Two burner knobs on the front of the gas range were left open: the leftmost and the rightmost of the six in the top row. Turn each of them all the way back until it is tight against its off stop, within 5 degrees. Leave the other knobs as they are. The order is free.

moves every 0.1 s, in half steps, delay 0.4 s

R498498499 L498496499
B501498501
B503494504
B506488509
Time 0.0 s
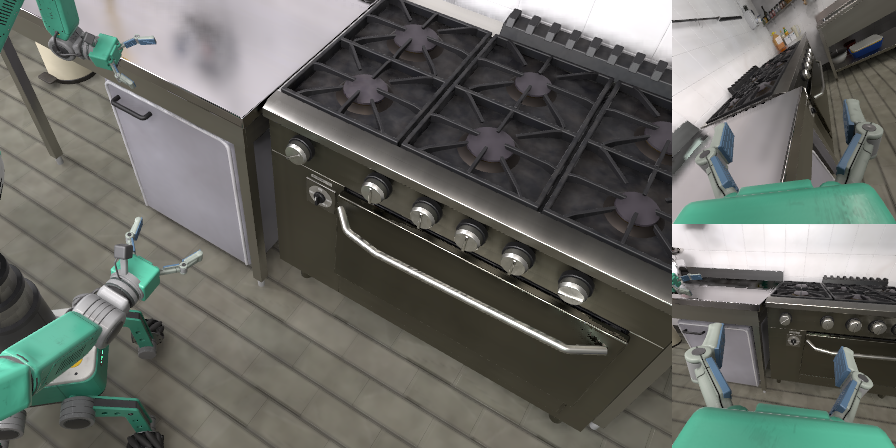C552 R428737426543507590588519457116e383680314 L387742569596507472471533410116e343658560

B509482513
B511476517
B514471522
B518466526
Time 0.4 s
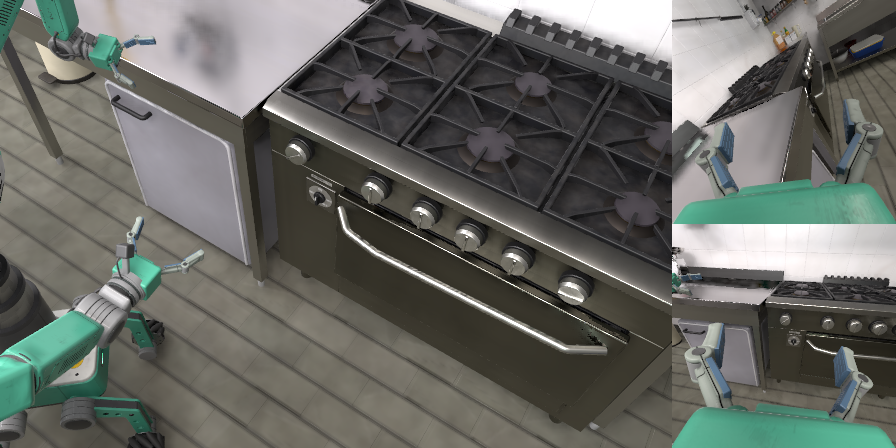C552 R429737426542507591589518458116e385680314 L387743568596507473472533410116e343658559

B521461529
B522457533
B525453536
R497496497 B527449539
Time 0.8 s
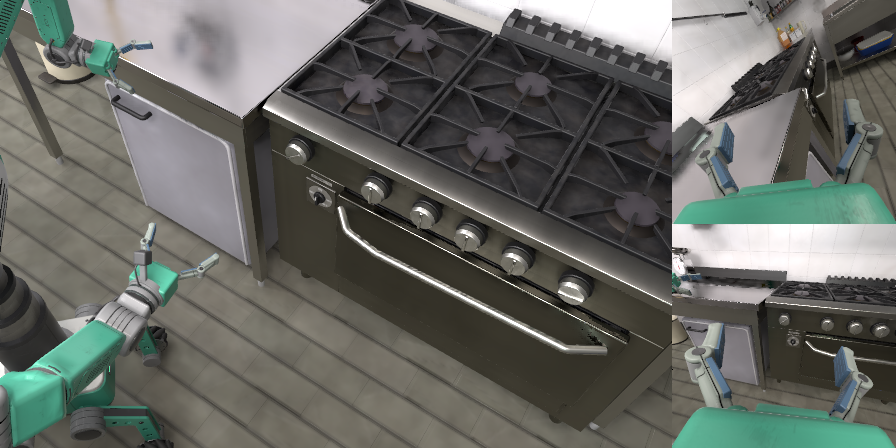C552 R436737423538507592590519462116e397680309 L387742563597507477476533409116e344657551

B529446542
B531443544
B532440545
B533438546
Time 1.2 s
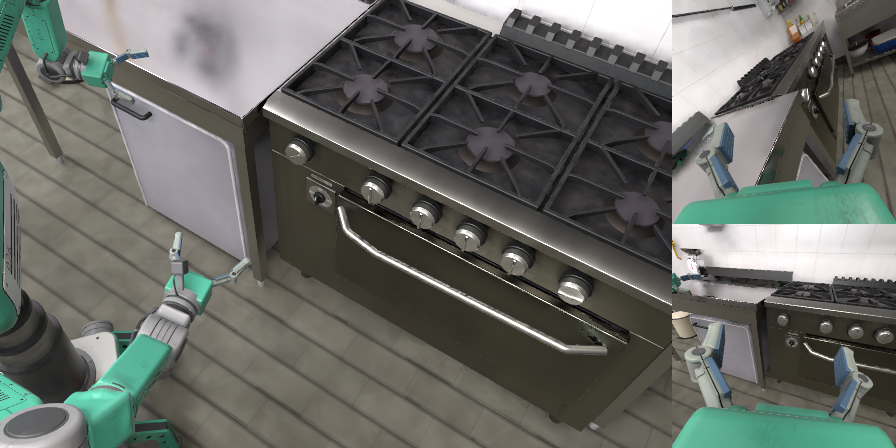C552 R452737419527507596594519472116e422680302 L388742553599507488486533407116e345657538

B534437548
B535436549
B535435549
B535436549
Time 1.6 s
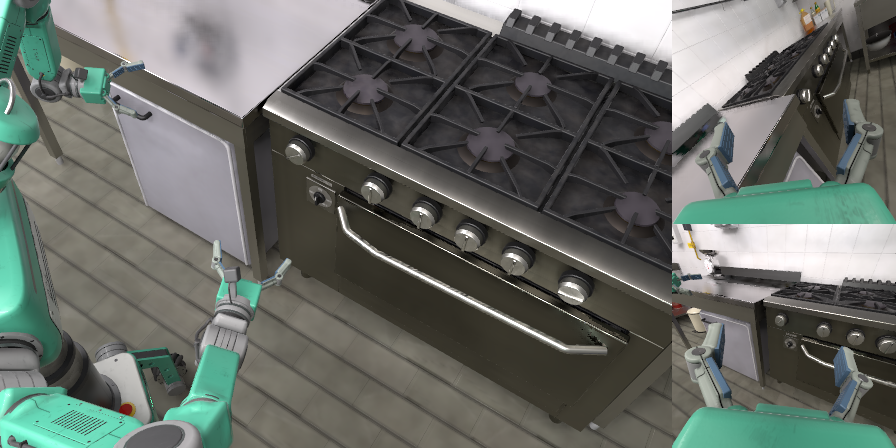C552 R472737417514507599597519485116e457680297 L390742541600507501499533406116e350657521

B534437549
L498498499 B533438548
B533439546
B532441544
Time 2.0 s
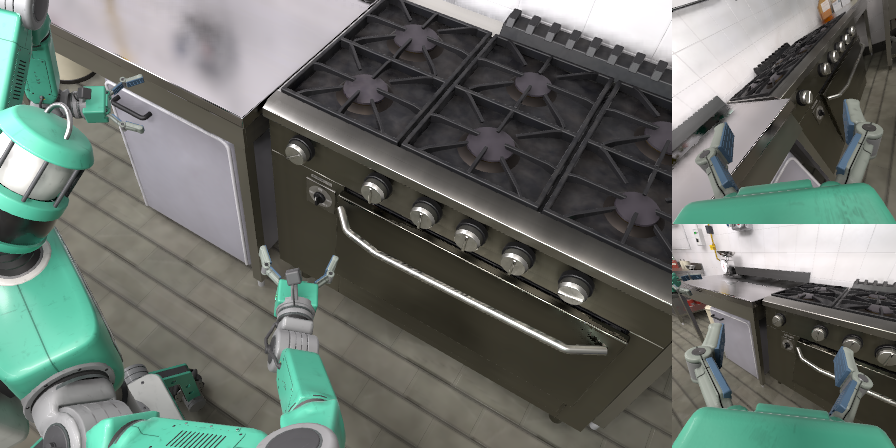C552 R494737417499507600598519500116e497680297 L395742527598507516513533407116e358657503

B530444542
B528447540
B526451537
B523455534
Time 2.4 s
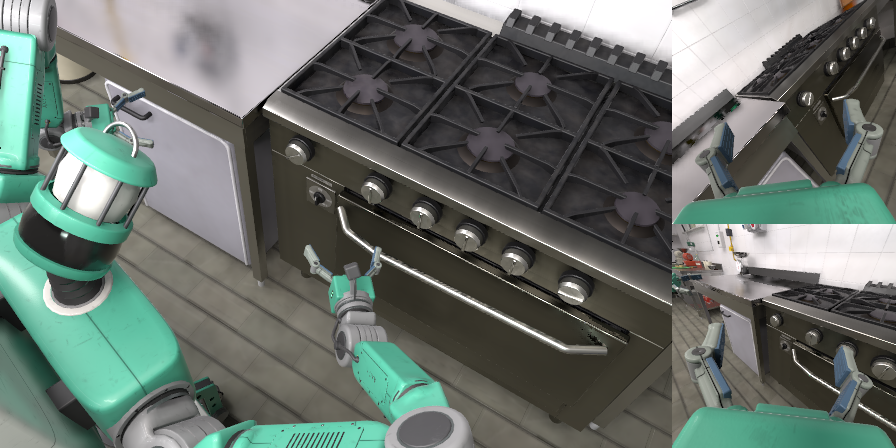C552 R514737420485507599597519514116e535680302 L401742516595507530526533409116e367658486

B521460531
B519464527
B516469523
B513474520
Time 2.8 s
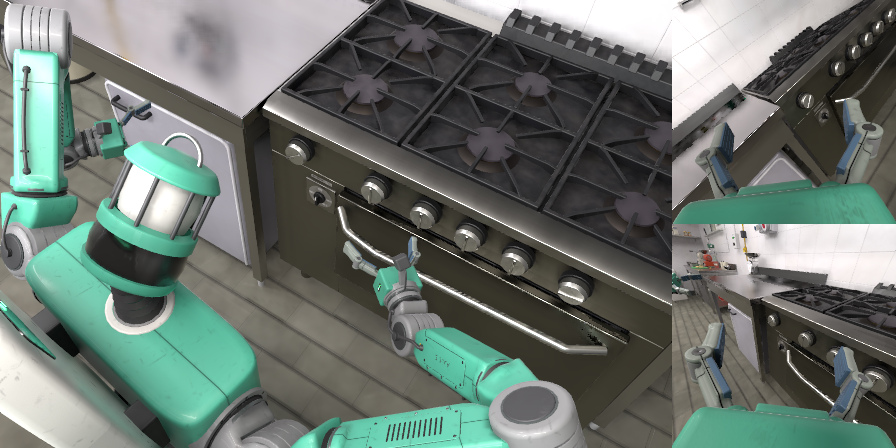C552 R530737424475507596595519524116e567680310 L407742507591507540536533413116e378658472

B510480515
B507486511
B504492507
hold
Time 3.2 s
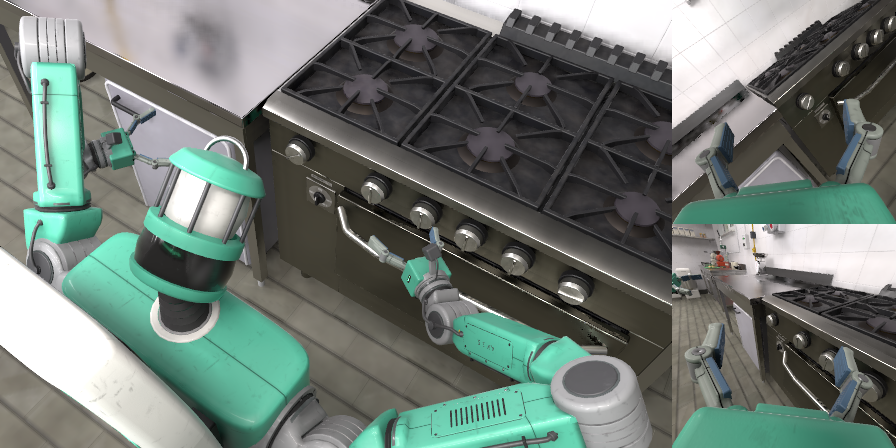C552 R542737429467507594593519532116e588680319 L412742501588507547543533416116e386658464

hold
hold
hold
hold
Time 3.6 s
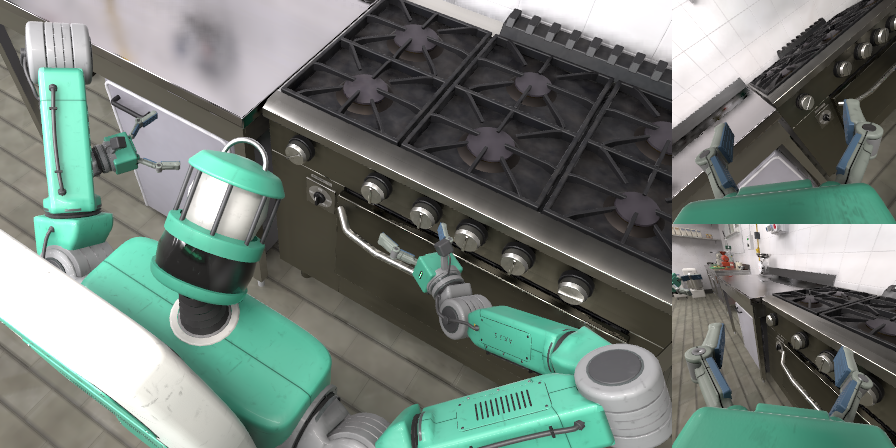C552 R546737431463507593592519535116e596680323 L414742499586507551546533418116e389658461

hold
hold
hold
R521510499501506498496 L516506505497496495496
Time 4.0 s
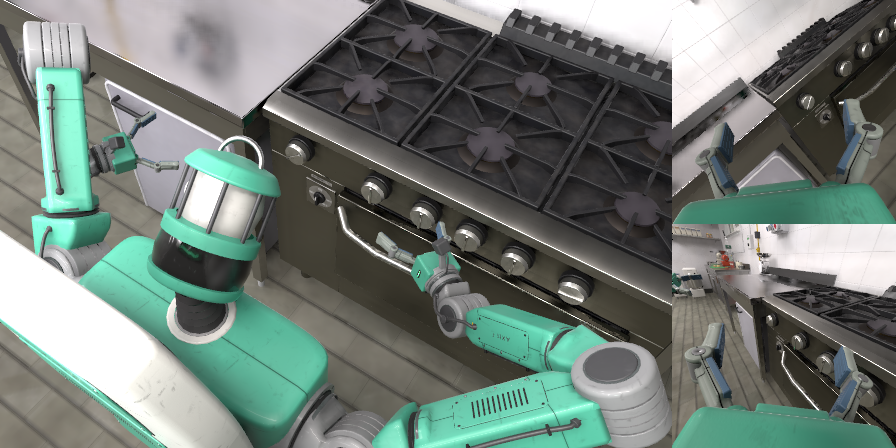C552 R545737432463507593592519535116e596680323 L413742499586507551546533418116e389658461

R546526501501514496492 L533516513489494488492
R571542501501522496500 L553526520483490483500
R587552500501528496491 L565532521481488479487e505534529
R595556497502530494500 L571536521479486478500e507542536
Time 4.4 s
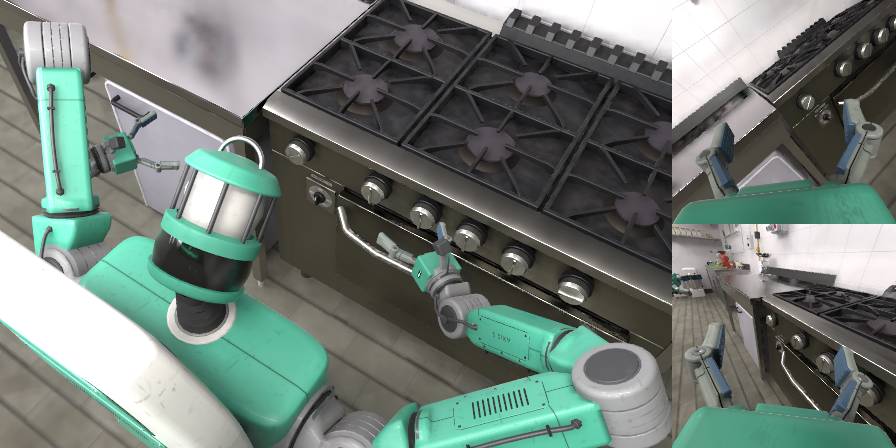C552 R546737432464507593592518535116e596680323 L414743499586507551546533418116e390658461

R597556494502530494495 L571538521478486477496e506546538
R599554492502530494500 L569540522478486477500e506552538
R597554488502530494497 L566544523478486477496e508558537
R597552485501530493500 L565544524478486477500e511562537
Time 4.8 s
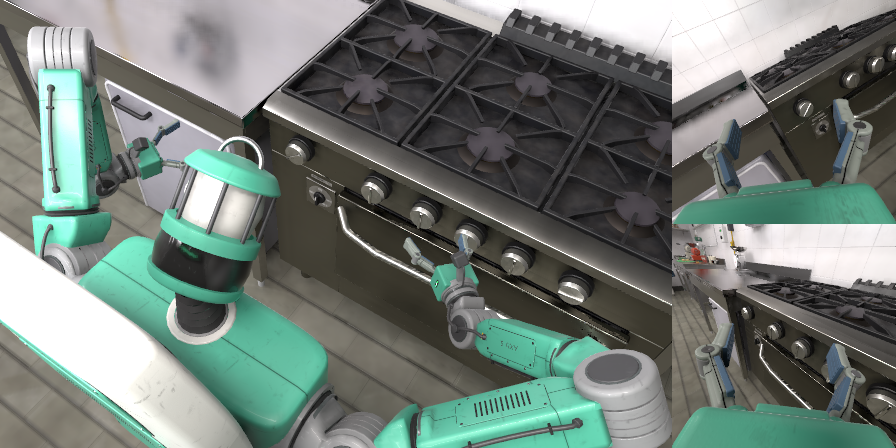C552 R560746432478507597597516521103e598684323 L424748503583503556554518418103e389663465

R596552482501530493500 L565544524478486477500e515564535
R596550480502530494500 L564548523478488477500e522566533
R596552477502530494500 L564550523478488477500e526570531
R594550473502530494500 L562550524478486477500e531570528
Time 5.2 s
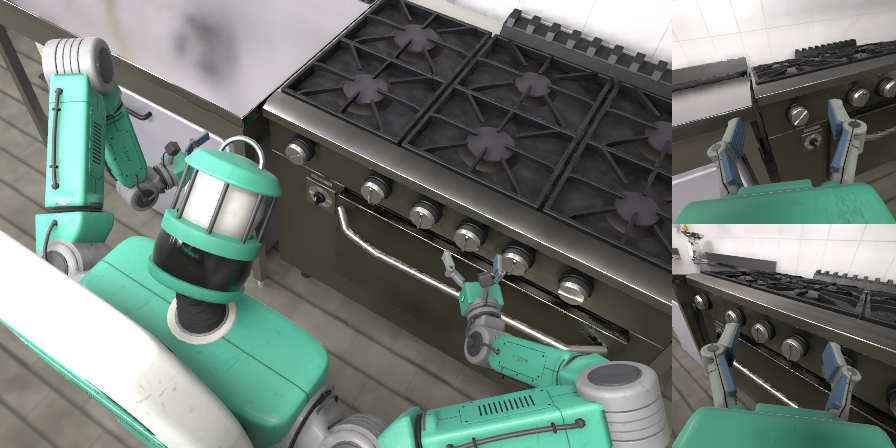C552 R584760430502506600599510497095e601692323 L441759510576498565565491424095e390674474

R593550470502532494500 L561552523478486477500e535570523
R593550467502532494500 L562554522478488477500e539572518
R592548466501530493500 L561556520478488477500
R582542465501528493500 L556552519479488478500
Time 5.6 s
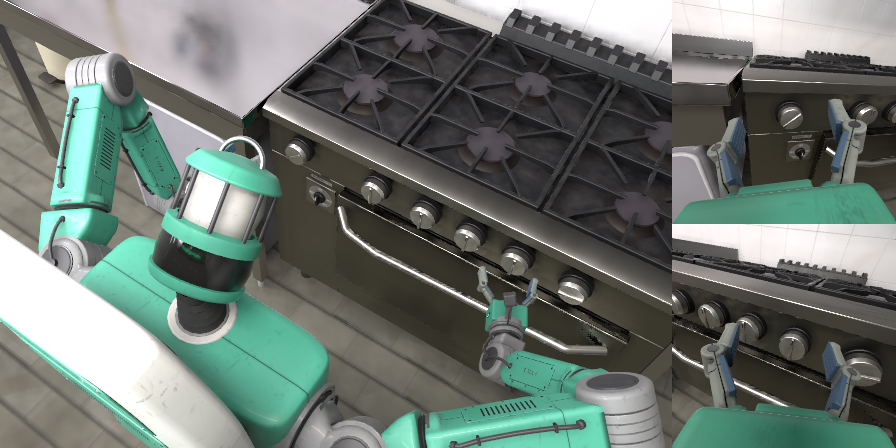C552 R605772426524505597597506476095e604700324 L455770515569497573568468434095e394688481

R570536467501526496500 L547546515481490482500e525564507
R551526474501520498500 L535532510487492487500e505552507
R531516484501512498500 L521520506491494492500e496540505
R511504493 L507508503495498496500e499520502
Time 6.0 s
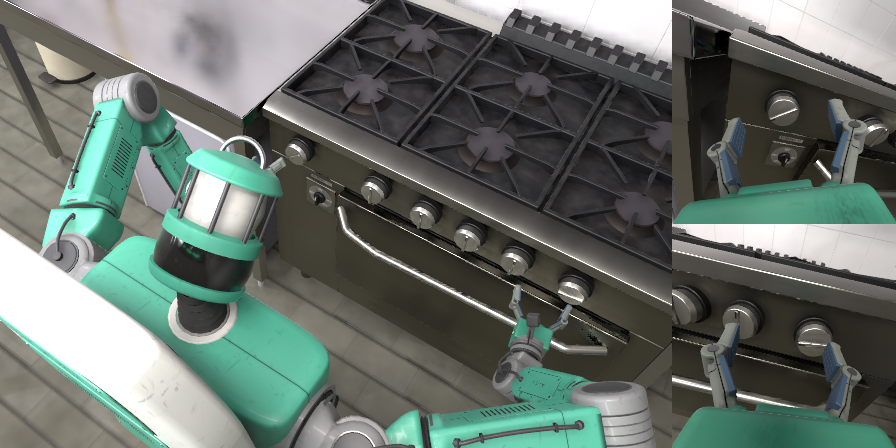C552 R623782420543502590590502457095e605709325 L467781520562498579567448446095e402703485

L500502500
hold
R498494499
hold
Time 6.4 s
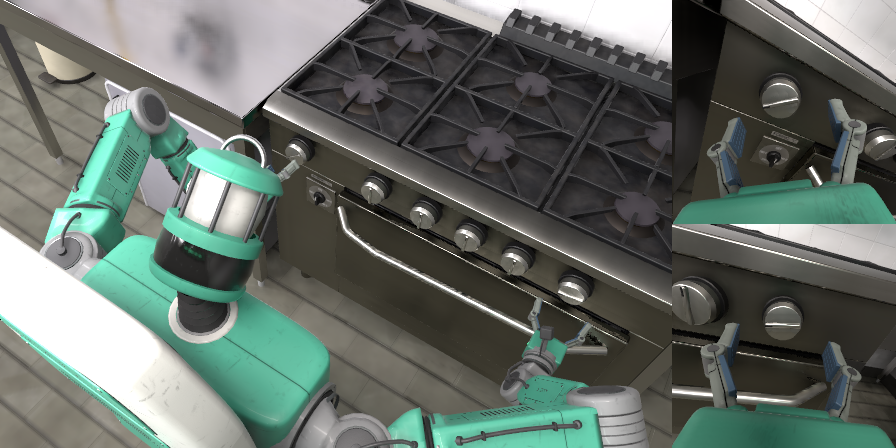C552 R636789414556500583583501444095e606715327 L476789523556500583564436457095e404714487

hold
R496494499
R496492499 L496496499
hold
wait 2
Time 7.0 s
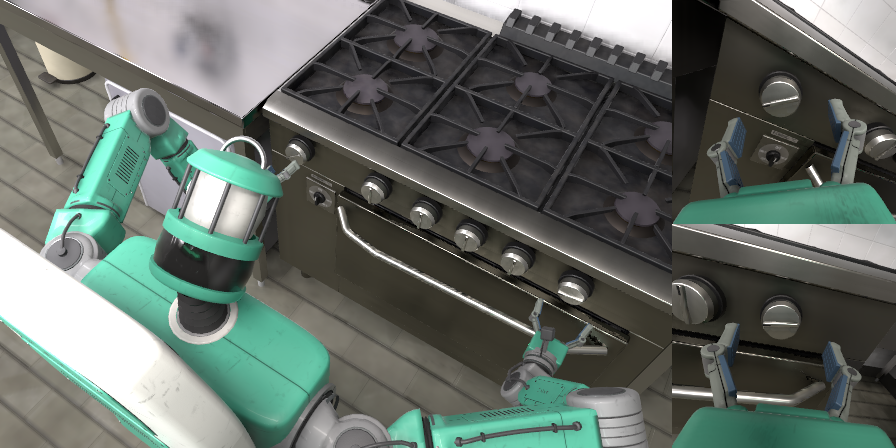C552 R636789414556500583583501444095e606715326 L476789523556500583564436457095e404715487

R511498522 L508498522
R525500546500500497496 L519500543501498498496
R532500559 L527502553
R532500556498500499493 L528502548498498499493e502526501
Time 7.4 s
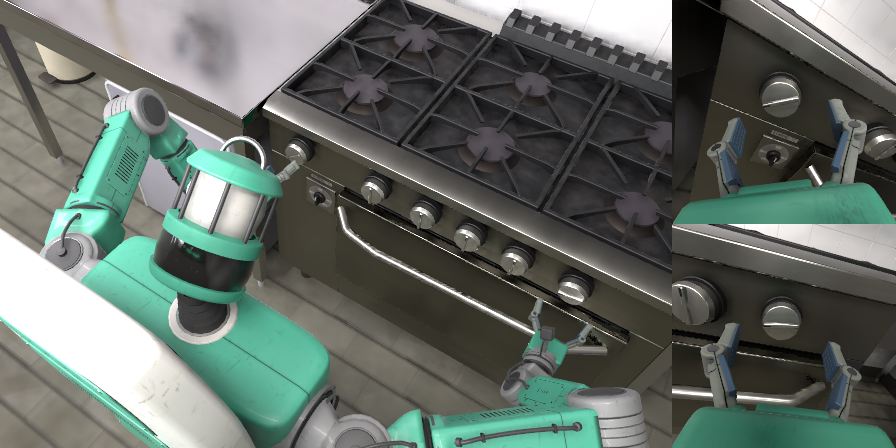C552 R635789414556500583583501444095e606715326 L476789523556500583564436457095e404715487

R525496543 L521496538e496524502
R516494531500500500497 L513496528500500500490
R511496519 L509496515
R505496509500500500476 L505498507500500500476
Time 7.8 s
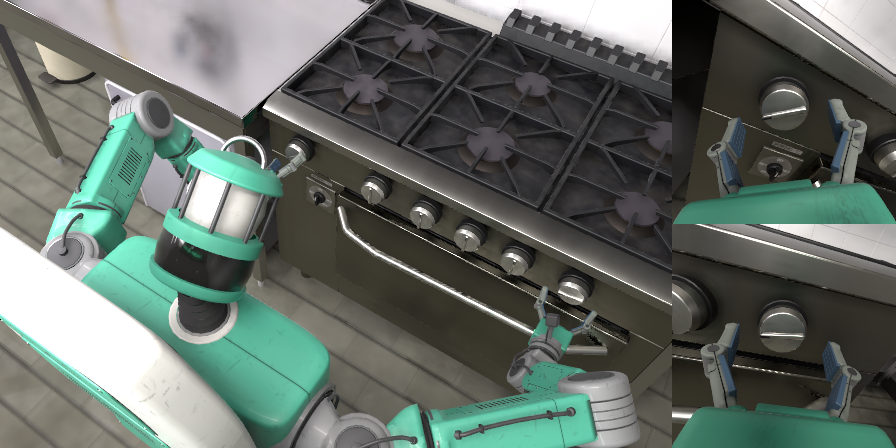C552 R640790422556499583583500444095e605717333 L480790530556499583564436457095e406717486

hold
R499496502 L499496502
hold
hold
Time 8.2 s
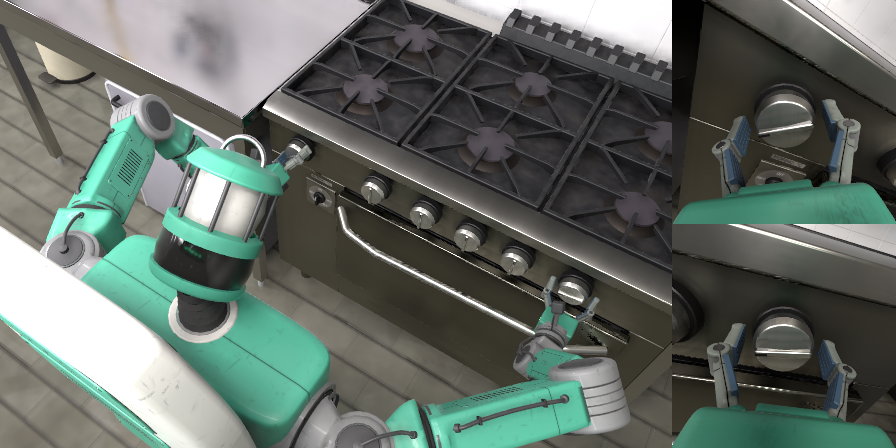C552 R645790430556499583583500444081e604719339 L484790537555500583564436457081e406719487

R500496500505500509495 L499498502508500512500
R500496500514500521500 L499498502517500527500e506502499
R500496500522500536500 L499498502529500547500e508500499
R499496502531500548500 L499498502541500564500e508500499
R499496502537500556500 L497498503548500574500e506500499
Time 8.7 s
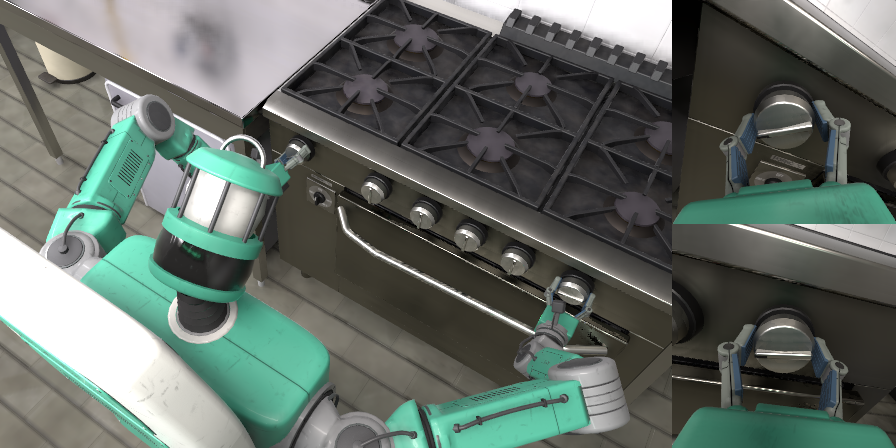C552 R645790430555499583583500445066e604719339 L484789537555499583564436457066e406720487

R499496502541500561500 L496498502553500578500e506502499
R499496502542500562500 L496498502553500581500e503500500
R499496502542500562500 L496498502555500582500e497504500
R499496502541500561500 L495498503555500582500e503502500
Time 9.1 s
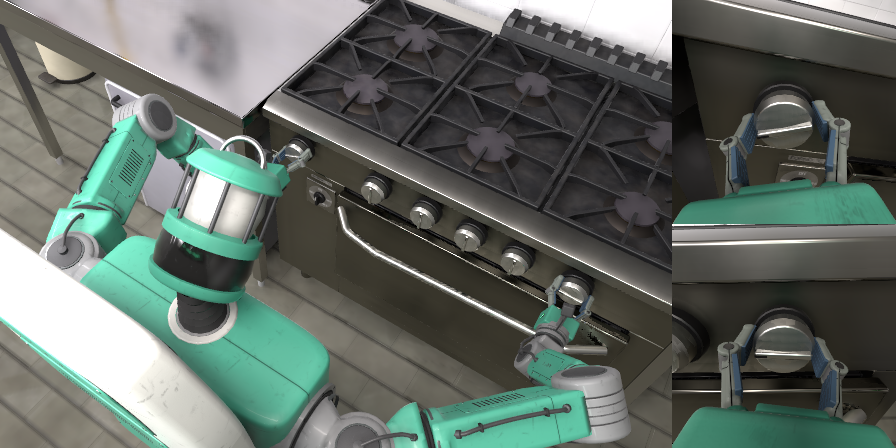C552 R645790430555500583580529447066e604721336 L484789537555500583579469447066e407719486

R497494500541500561500 L495498503556500581500e506502499
R497494500542500562500 L495498503556500581500e506502499
R496494502541500561500 L493496505553498578500e503502500
R496494502537500553500 L493496505546498570500e500500500
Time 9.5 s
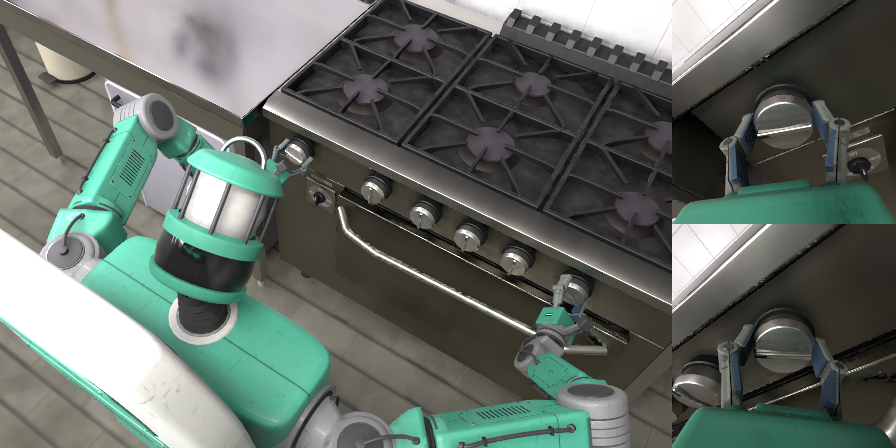C552 R646790430555500583555575464066e605725330 L485789537555500583577539449066e407719486

R496494502531500545500 L493496505539498560500e503502500
R496492502524500534500 L493494505532500546500e497502500
R496492502517500524500 L493494505524500534500e497502500
R496492502513500518500 L492494507517498524500e503500500
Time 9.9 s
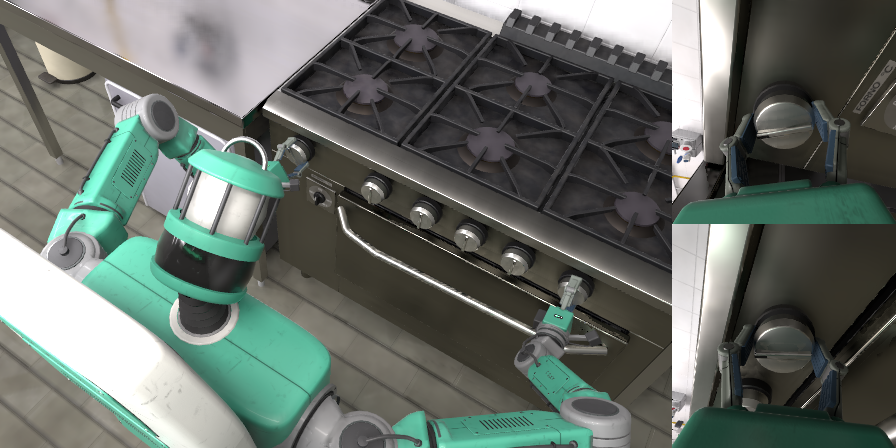C552 R646790430555500583513599491066e606729326 L485790537556500583536590476066e408718486

R496492502512500514500 L492494507513498516500
R496492502508500512500
L495494503503498505500
hold
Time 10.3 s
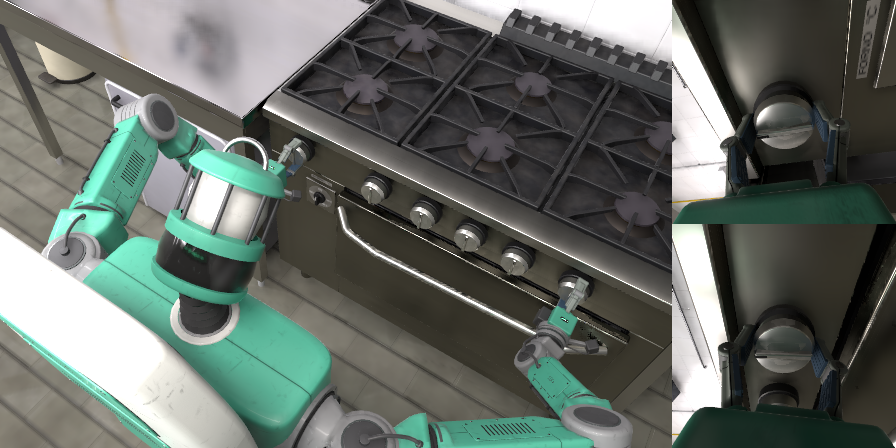C552 R646790430556500583486599509066e606731324 L485790537556500583501600499066e407719486

hold
R497492500503500505529 L493494502503500503529
R496492499
R493492497 L491494498
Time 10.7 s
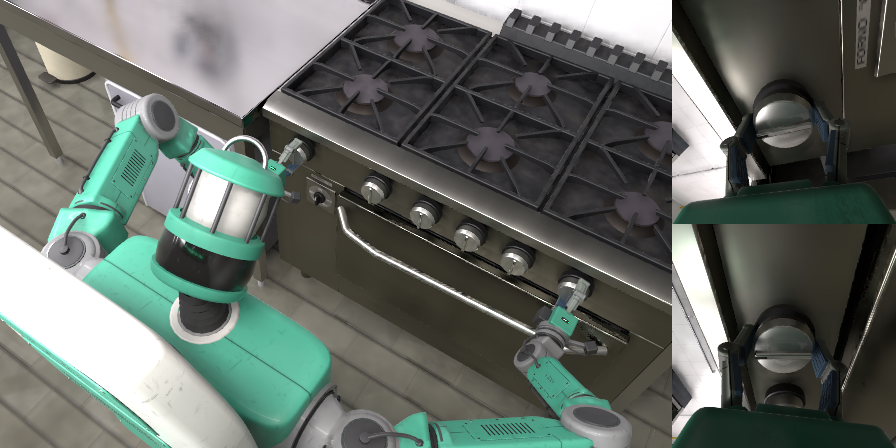C552 R646790430556500583481597513066e606731324 L485790537556500583495600504066e408718486

R491492492 L488494493
R479492475 L482496475
R469496455 L473496460
R462498442 L463498444
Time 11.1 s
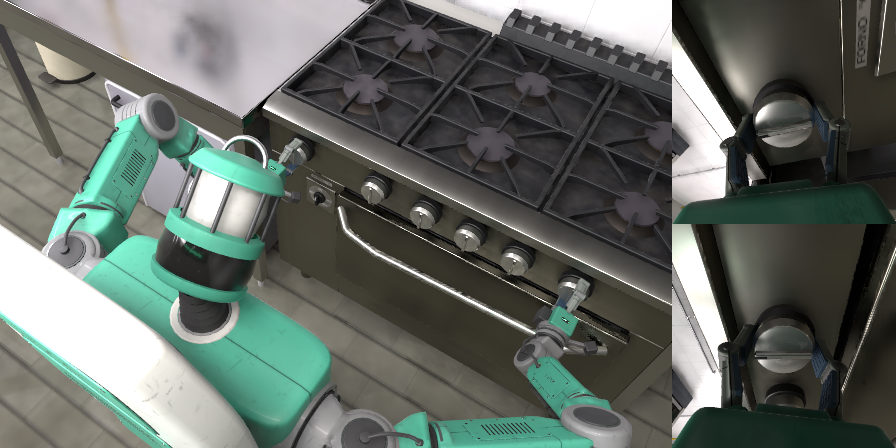C552 R646790430556500583481597513066e606731324 L484790537555500583494600504073e408718486

R456498434 L454498432
R454498432 L454498432
R459498439 L458496441
R469498455 L469498455
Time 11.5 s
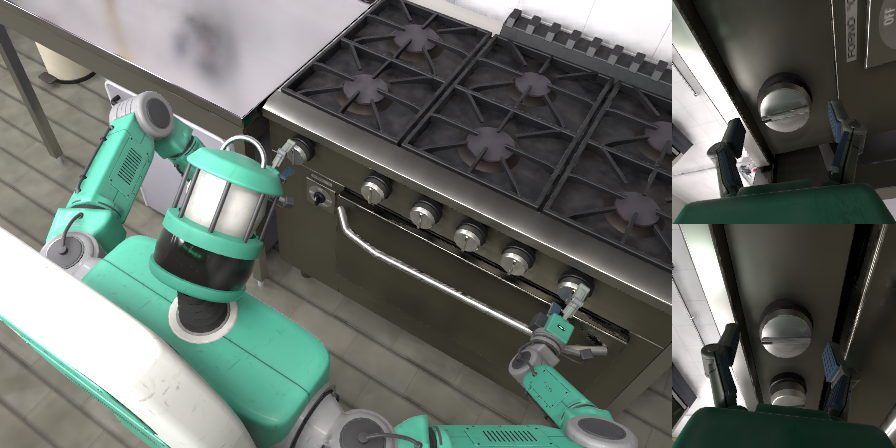C552 R641789424556500583479597514095e606730319 L480789531555500583494600505095e406717487

R478498470 L480498471
R488498486 L488498486500500500500
R495496496 L495498496
hold
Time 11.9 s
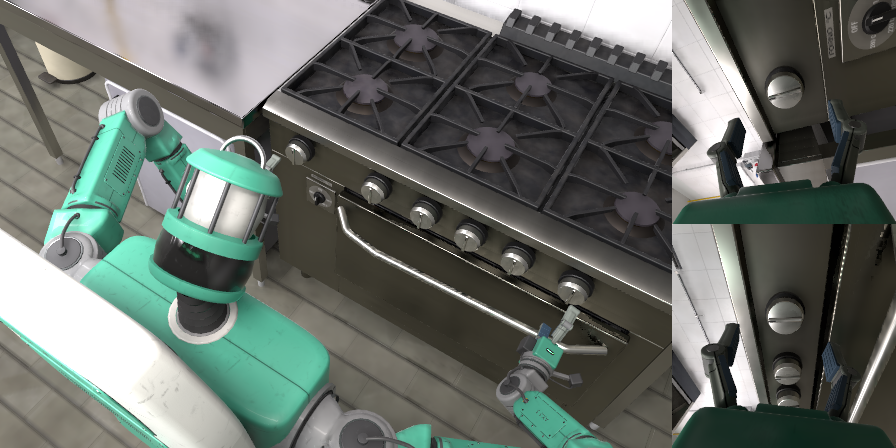C552 R633789412556500583478597514095e606729306 L472789519555500583493600505095e401716487

hold
hold
hold
hold
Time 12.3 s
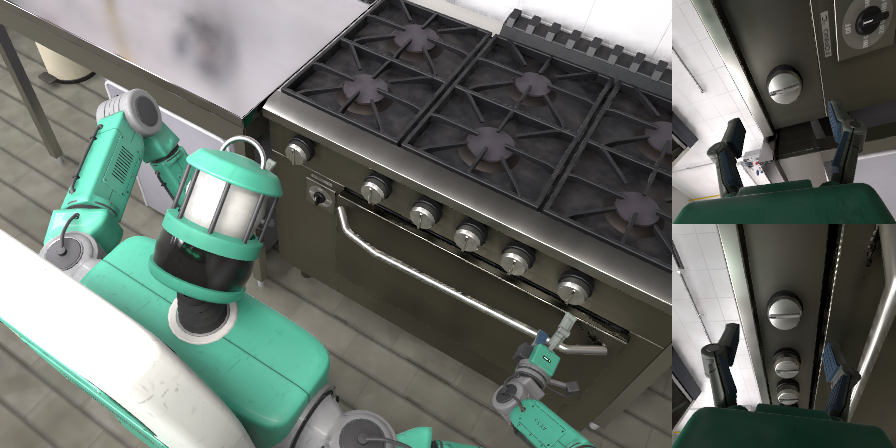C552 R630790408556500583479597514095e605729303 L469789515555500583493600505095e400716487

hold
hold
hold
hold
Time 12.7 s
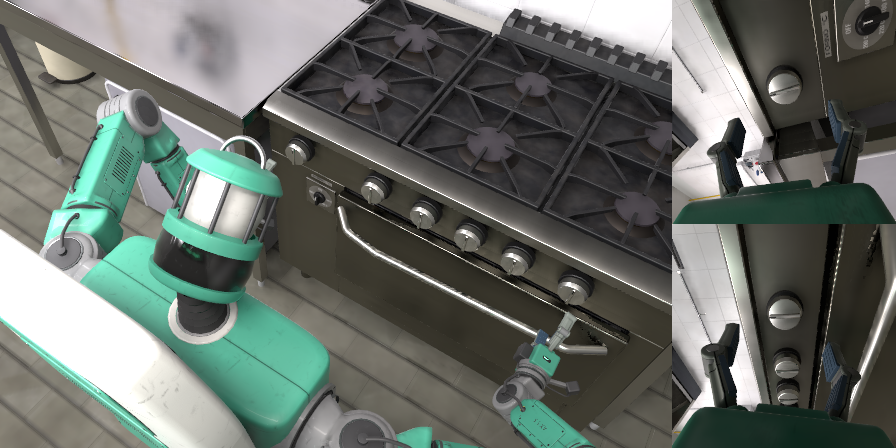C552 R630790408556500583479597514095e605729303 L469789515555500583493600505095e400716487

hold
hold
hold
hold
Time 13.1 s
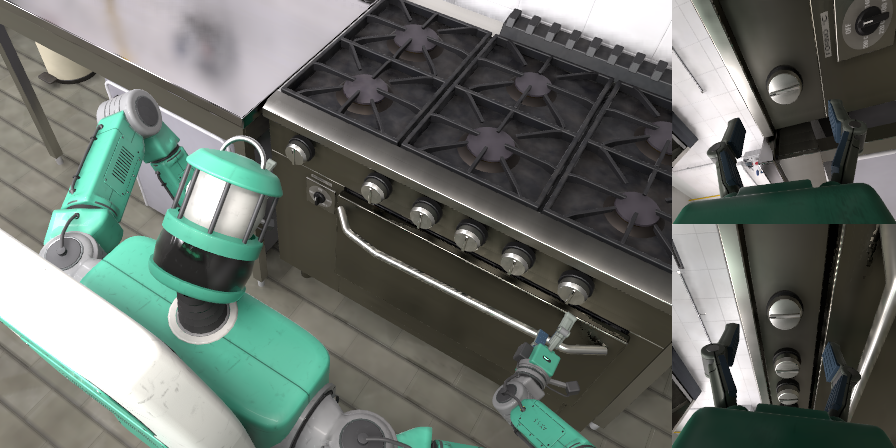C552 R630790408556500583479597514095e605729303 L469790515555500583493600505095e400716487

done
